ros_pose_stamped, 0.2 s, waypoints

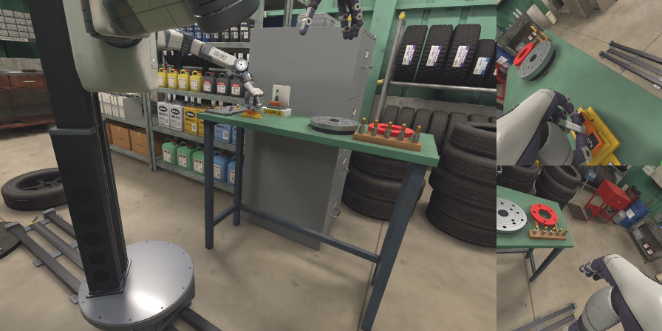R 556 -286 1209, 0 0 -100, 100 0 0, 96, tips 15 -12 123, 21 106 124, 4 106 125, -13 107 122, -28 104 102. L 542 326 911, 0 0 -100, -56 83 0, 4, tips 18 -32 106, 20 -59 108, 7 -43 69, -10 -40 61, -21 -40 55. Base. Camera 228 -903 1129, 23 90 -38, 97 -22 5
right_pose: {position: {x: 0.5558, y: -0.2857, z: 1.2087}, orientation: {x: 0.707, y: 0.707, z: 0.000, w: 0.000}}
right_gripper: {position: 0.0960}
right_thumb: {thumb_x: 0.0149, thumb_y: -0.0120, thumb_z: 0.1231}
right_index: {index_x: 0.0211, index_y: 0.1056, index_z: 0.1242}
right_middle: {middle_x: 0.0039, middle_y: 0.1063, middle_z: 0.1253}
right_ring: {ring_x: -0.0125, ring_y: 0.1067, ring_z: 0.1216}
right_little: {little_x: -0.0281, little_y: 0.1044, little_z: 0.1022}
left_pose: {position: {x: 0.5423, y: 0.3263, z: 0.9114}, orientation: {x: 0.290, y: -0.957, z: -0.002, w: 0.001}}
left_gripper: {position: 0.0041}
left_thumb: {thumb_x: 0.0182, thumb_y: -0.0323, thumb_z: 0.1063}
left_index: {index_x: 0.0197, index_y: -0.0595, index_z: 0.1084}
left_middle: {middle_x: 0.0066, middle_y: -0.0433, middle_z: 0.0692}
left_ring: {ring_x: -0.0099, ring_y: -0.0403, ring_z: 0.0610}
left_little: {little_x: -0.0210, little_y: -0.0402, little_z: 0.0552}
base: {forward: 0.0000, left: 0.0000, turn_left: 0.000}

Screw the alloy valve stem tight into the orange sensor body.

right_pose: {position: {x: 0.5558, y: -0.2860, z: 1.2086}, orientation: {x: 0.707, y: 0.707, z: 0.000, w: 0.000}}
left_pose: {position: {x: 0.5410, y: 0.3259, z: 0.9109}, orientation: {x: 0.193, y: -0.981, z: -0.002, w: 0.001}}
left_gripper: {position: 0.0000}
left_thumb: {thumb_x: 0.0190, thumb_y: -0.0472, thumb_z: 0.0990}
left_index: {index_x: 0.0211, index_y: -0.0438, index_z: 0.0988}
left_middle: {middle_x: 0.0066, middle_y: -0.0433, middle_z: 0.0662}
left_ring: {ring_x: -0.0099, ring_y: -0.0413, ring_z: 0.0580}
left_little: {little_x: -0.0210, little_y: -0.0396, little_z: 0.0538}
base: {forward: 0.0000, left: 0.0000, turn_left: 0.001}
